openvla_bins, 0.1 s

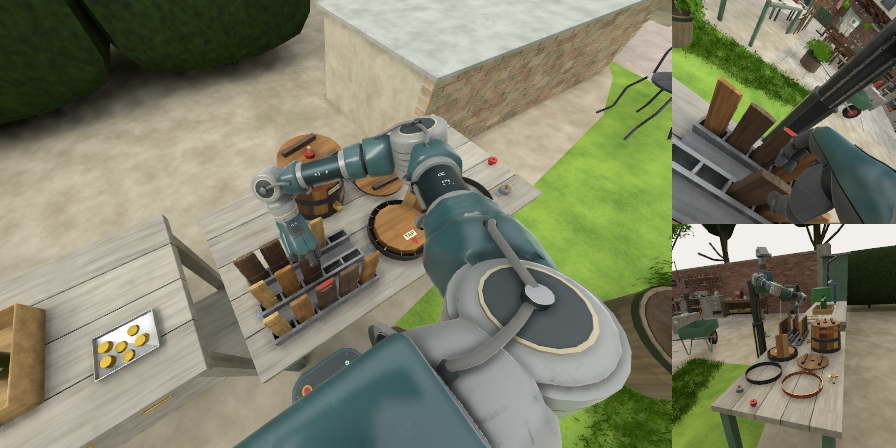R -75 77 668, 1 52 85, 55 71 -44, 31, tips 14 24 124, 24 70 125, 6 70 125, -10 40 66, -22 39 59. Base. Head -31 58. Camera 835, 0 -53 -85

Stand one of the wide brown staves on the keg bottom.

128 131 133 128 128 129 83 128 128 128 128 128 128 128 128 128 128 128 128 128 128 128 128 128 128 128 128
